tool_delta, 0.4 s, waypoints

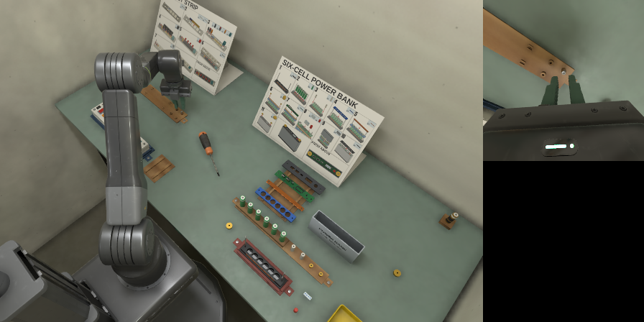R -240 1063 955, 0 100 0, 100 0 -8, 18. Base. Camera 1944, 1 84 54, 100 -1 0

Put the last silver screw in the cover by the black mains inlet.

R501501532500500493500 B500500500
